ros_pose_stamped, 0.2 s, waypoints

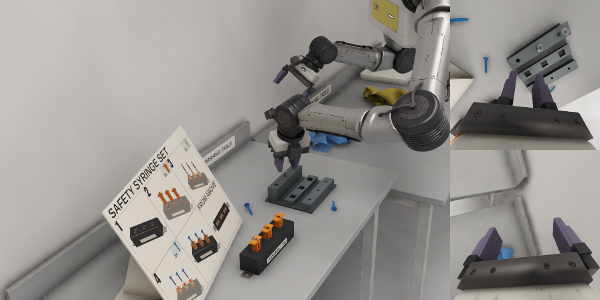R 314 -238 151, 67 0 -74, 58 -62 52, 94. L 416 230 120, 6 -30 -95, -98 -18 0, 31. Base. Camera 682 1614 837, -7 -90 -43, -99 10 -5
right_pose: {position: {x: 0.3143, y: -0.2382, z: 0.1512}, orientation: {x: 0.841, y: 0.407, z: 0.323, w: 0.154}}
right_gripper: {position: 0.0940}
left_pose: {position: {x: 0.4160, y: 0.2295, z: 0.1199}, orientation: {x: 0.758, y: -0.633, z: 0.122, w: 0.099}}
left_gripper: {position: 0.0307}
base: {forward: 0.0000, left: 0.0000, turn_left: 0.000}

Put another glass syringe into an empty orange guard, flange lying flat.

right_pose: {position: {x: 0.3142, y: -0.2381, z: 0.1512}, orientation: {x: 0.841, y: 0.407, z: 0.323, w: 0.154}}
left_pose: {position: {x: 0.3929, y: 0.1759, z: 0.1209}, orientation: {x: 0.707, y: -0.691, z: 0.109, w: 0.108}}
